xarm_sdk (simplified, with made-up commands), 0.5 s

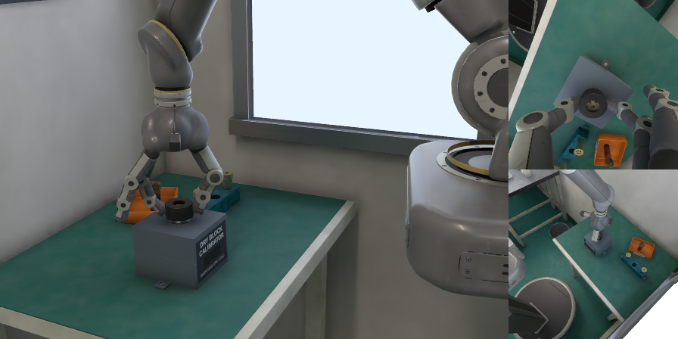R 544 -181 979, 1 0 -100, 95 31 1, 41, tips 0 -34 175, 30 95 176, 0 31 177, -30 102 174. Camera 185 715 1377, 23 -91 -33, -97 -24 -2
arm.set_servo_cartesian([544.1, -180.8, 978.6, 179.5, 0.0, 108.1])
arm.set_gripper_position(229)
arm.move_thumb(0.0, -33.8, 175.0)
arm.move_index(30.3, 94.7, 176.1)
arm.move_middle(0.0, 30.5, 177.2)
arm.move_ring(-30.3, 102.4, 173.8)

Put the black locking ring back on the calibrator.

arm.set_servo_cartesian([545.1, -179.9, 975.3, 179.7, -0.4, 46.8])
arm.set_gripper_position(148)
arm.move_thumb(0.0, -6.9, 165.2)
arm.move_index(30.3, 94.6, 176.1)
arm.move_middle(0.0, -9.5, 161.2)
arm.move_ring(-30.3, 107.8, 170.0)
